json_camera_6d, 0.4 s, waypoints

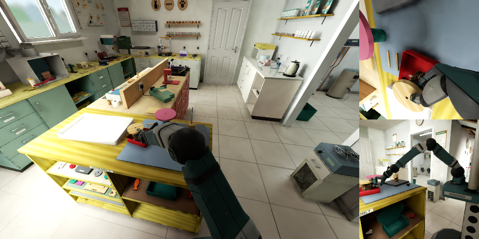R -270 81 864, -67 -42 62, 11 76 64, 13, tips 16 32 125, 21 59 126, 4 61 125. Base. Head 0 36. Camera 1537, 0 -81 -59
{"arm": {"position": [-0.270, 0.081, 0.864], "rotation": [0.738, -0.491, 0.463, 0.109, 0.764, 0.635], "gripper": 0.013, "thumb": [0.016, 0.032, 0.125], "index": [0.021, 0.059, 0.126], "middle": [0.004, 0.061, 0.125]}, "base": [0.000, 0.000, 0.000], "head": [-0.005, 0.626]}

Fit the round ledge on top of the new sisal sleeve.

{"arm": {"position": [-0.270, 0.082, 0.864], "rotation": [0.741, -0.493, 0.456, 0.114, 0.761, 0.639], "gripper": 0.000, "thumb": [0.016, 0.033, 0.124], "index": [0.021, 0.056, 0.126], "middle": [0.004, 0.053, 0.125]}, "base": [0.000, 0.000, 0.000], "head": [-0.005, 0.627]}
